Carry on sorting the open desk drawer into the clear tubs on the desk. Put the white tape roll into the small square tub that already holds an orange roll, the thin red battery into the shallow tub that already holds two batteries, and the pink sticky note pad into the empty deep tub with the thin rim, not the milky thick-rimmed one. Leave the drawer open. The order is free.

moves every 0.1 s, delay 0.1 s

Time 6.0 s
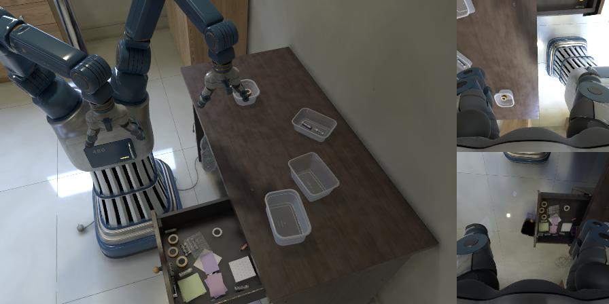C550 R418683418500600500595500530115t500428616i515570617m485570617e350621455 L494684461500600500405500470114t500572616i515429617m485429617e446614519

hold
R500502500 L500502500
R500507500e500507500 L500507500e500507500
R500514500e500516500 L500514501e500516501
R500521501e500521500 L500521501e500521501
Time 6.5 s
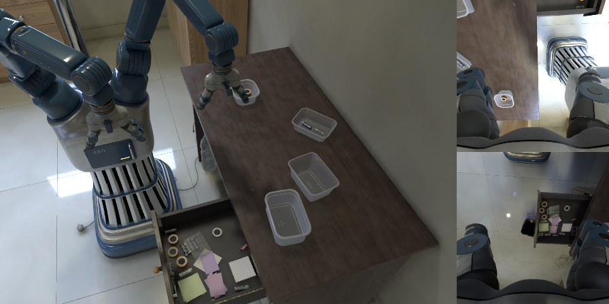C550 R418685418500600500595500530115t500428616i515570617m485570617e350622455 L494687461500600500405500470114t500572616i515429617m485429617e446615519

R500525501e500521500 L500525500e500521499
R500524500e500521500 L500524500e500520499
R500521500e500520500 L500521500e500520500
R499519500e500520500 L500519500e500520500
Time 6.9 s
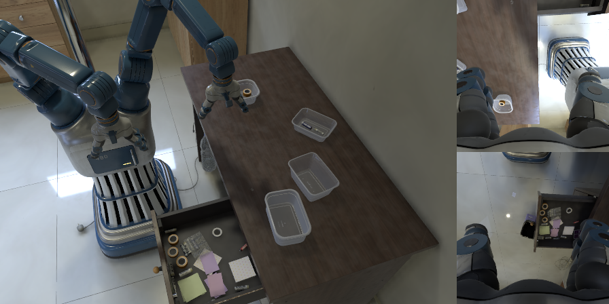C550 R418697418500600500595500530115t500428616i515570617m485570617e350634455 L494698461500600500405500470114t500572616i515429617m485429617e446626518

R499520500e499520500 L500520501e500520500
R500519500e500520500 L500519501e500520501
R500519501e500520500 L500519500e500520501
R500520501e500520500 L500519500e500520500
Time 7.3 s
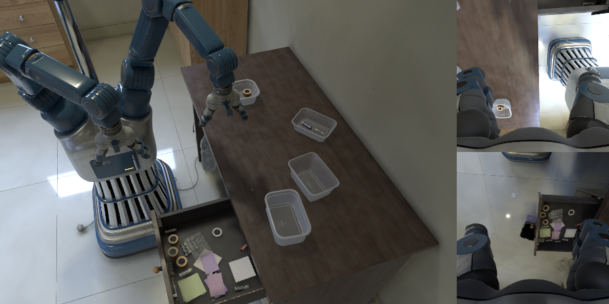C550 R418706418500600500595500530115t500428616i515570617m485570617e350642455 L494707461500600500405500470114t500572616i515429617m485429617e446635518

R500519500e500520500 L499519500e499520500
R500517500e500520500 L499517500e499520501
R500512500e500518501 L500512501e499518502
Re500510501 Le500510501
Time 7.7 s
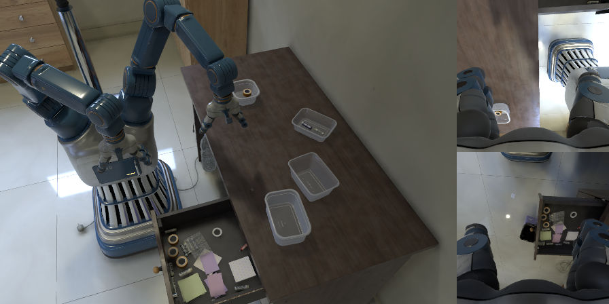C550 R418713418500600500595500530115t500428616i515570617m485570617e350651455 L494715461500600500405500470114t500572616i515429617m485429617e446644519

L500500500
hold
hold
hold
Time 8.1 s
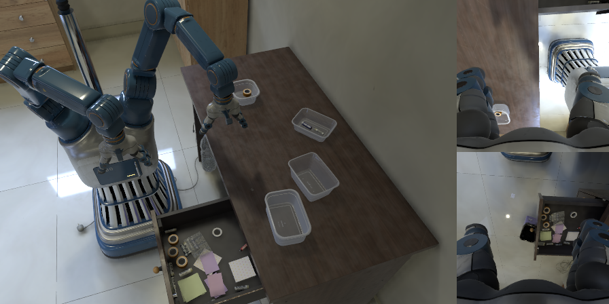C550 R418713418500600500595500530115t500428616i515570617m485570617e350652455 L494714461500600500405500470114t500572616i515429617m485429617e446644519

R491500492500503500500 L497509493t500498500i500503500m500503500
R482500482500506500500 L494519485t500492500i500509500m500509500
R474500474500508500500 L491528477t500488500i500512500m500512500
R471500472500510500500 L489533473t500489500i500511500m500511500
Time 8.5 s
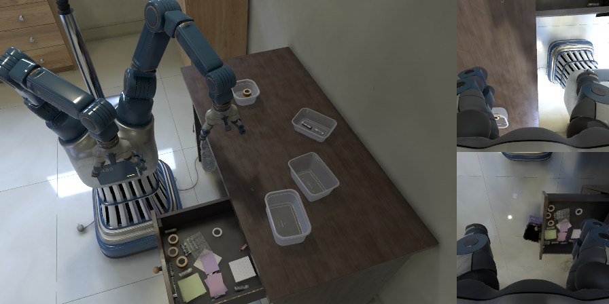C550 R411713411500600500597500523115t500428616i515570617m485570617e347651453 L492722455500600500405500470106t500566616i515437618m485437618e447645513

R475500478500509500500 L487535471t500489499i500510499m500510499
R481500484500506500500 L487535469t500489500i500511500m500511500
R490500492 L487535469t500489500i500511500m500511500
R497500498 L486535469t500488500i500512500m500512500
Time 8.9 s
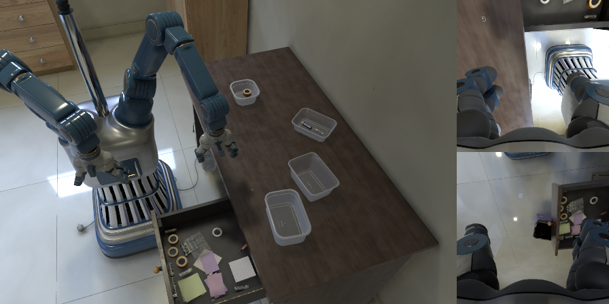C550 R403713403500600500599500514115t500428616i515570617m485570617e343651452 L487736443500600500405500470085t500555616i515447617m485447617e448648503

L487535469t500489500i500512500m500512500
L488535469t500489500i500512500m500512500
L489536470t500488500i500512500m500512500
L491537470t500494499i500505499m500505499
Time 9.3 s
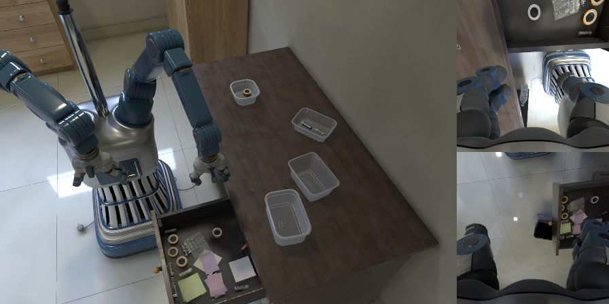C550 R402713403500600500599500514115t500428616i515570617m485570617e343651452 L481752429500600500405500470060t500542616i515460618m485460618e449655488

L493538471t500498500i500502500m500502500
L495539473t500498500i500501500m500501500
L500541475t500490497i500508498m500508498
L505542477t500498500i500502500m500502500
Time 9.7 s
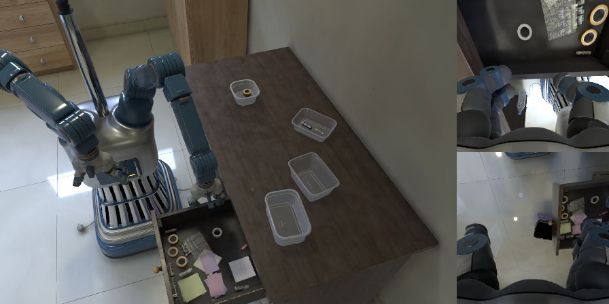C550 R402713403500600500599500514115t500428616i515570617m485570617e343651452 L479769416500600501405500470051t500538616i515464617m485464617e450667473

L510541482t500494499i500505499m500505499
L512538486t500502501i500499501m500499501
L512530491
L510521495
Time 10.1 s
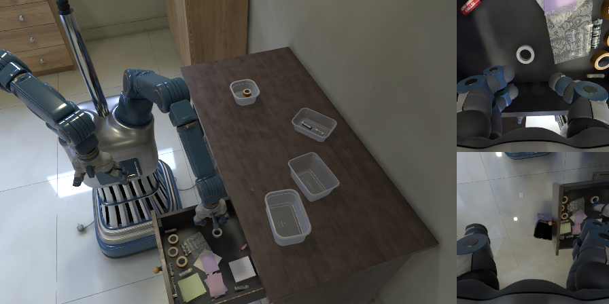C550 R403713403500600500599500514115t500428616i515570617m485570617e343651452 L483786409500600501405500470043t500533615i515467617m485467617e453683462

L506510498
hold
hold
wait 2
L501512501
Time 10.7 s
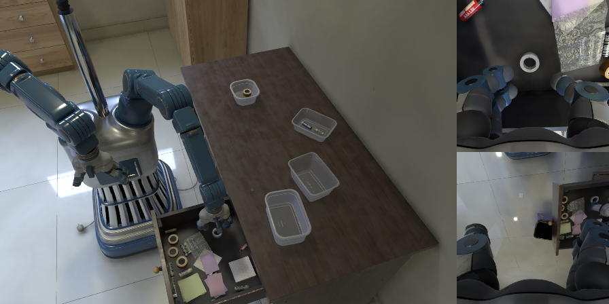C550 R403713403500600500599500514115t500428616i515570617m485570617e343651452 L485790408500600500405500470045t500535616i515467618m485467618e455688461

L503524501
L504528502
L503525502
L501520501
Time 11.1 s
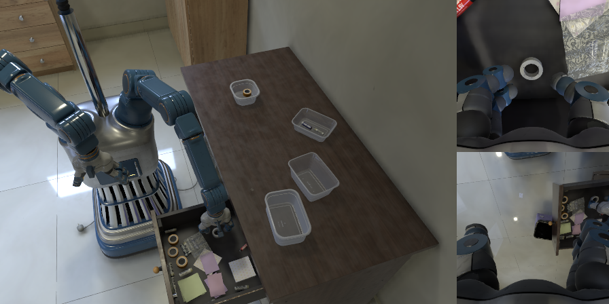C550 R403713403500600500599500514115t500428616i515570617m485570617e343651452 L487800408500600500405500470045t500535616i515467618m485467618e457696458

L500514500
L500507500
hold
hold
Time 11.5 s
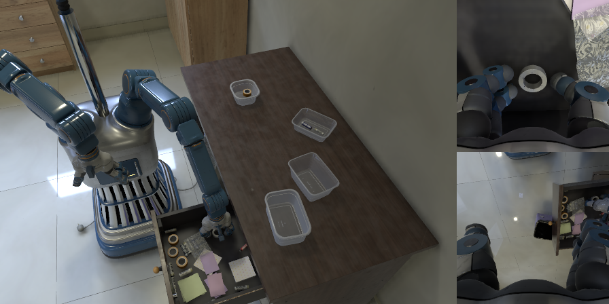C550 R402713403500600500599500514115t500428616i515570617m485570617e343651452 L487805408500600500405500470045t500535616i515466618m485467618e457699458

hold
Lt500495500i500505500m500505500
hold
Li500505500m500505500
L500501501t500495500i500506500m500506500
Lt500495500i500506500m500506500
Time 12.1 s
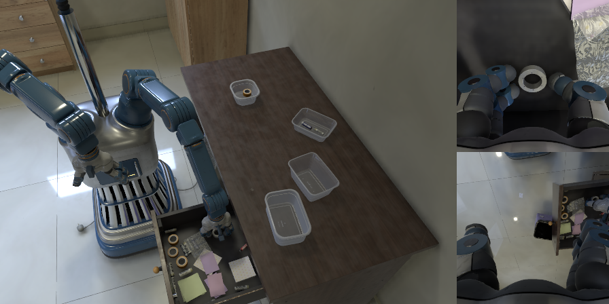C550 R402713403500600500599500514115t500428616i515570617m485570617e343651452 L487805408500600500405500470038t500531616i515471618m485471618e457699458

Lt500495500i500506500m500506500
Lt500495500i500506500m500506500
Lt500499500i500501500m500506500
Lt500498499i500502499m500502499
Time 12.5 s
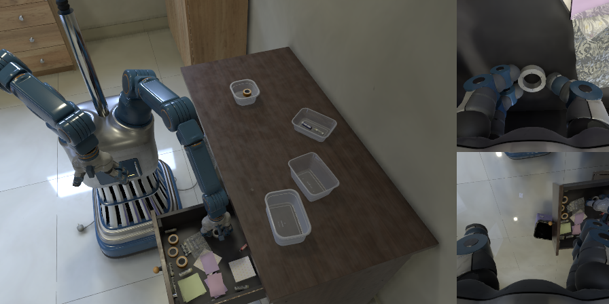C550 R402713403500600500599500514115t500428616i515570617m485570617e343651452 L487805408500600500405500470030t500528616i515475618m485475618e458699458

Lt500495498i500504498m500503498
Lt500491496i500507497m500505497
Lm500506497
L500497501
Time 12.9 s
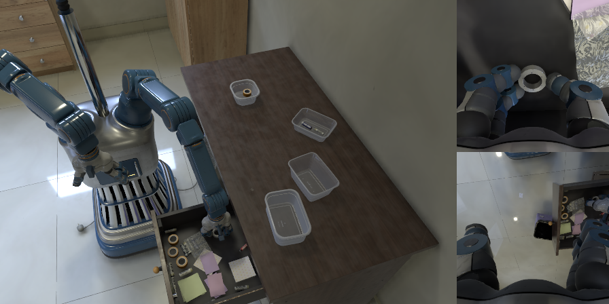C550 R402713403500600500599500514115t500428616i515570617m485570617e343651452 L487805408500600500405500470029t500528616i515476618m485477617e458699458

L500490500
L498480499m501506498
L497472499i499506498m502506498
L497470499
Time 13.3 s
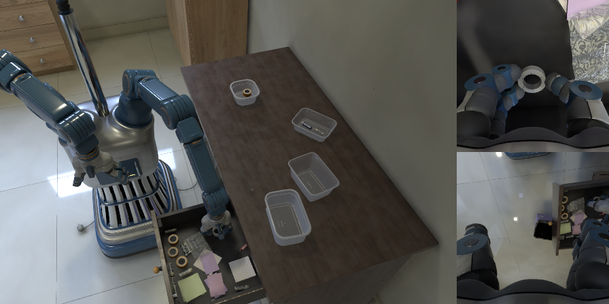C550 R403713403500600500599500514115t500428616i515570617m485570617e343651452 L487801408500600500405500470028t500527615i516477617m484477617e457696458

L497474499
L498483500
L499492500
hold
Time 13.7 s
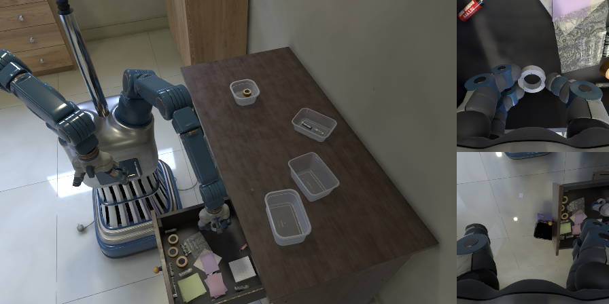C550 R402713403500600500599500514115t500428616i515570617m485570617e343651452 L485790408500600500405500470028t500527615i516477617m484477618e455688460

hold
L496488502500501500500
L492474505499502500500
L492463514497505500500i498506497m502506497
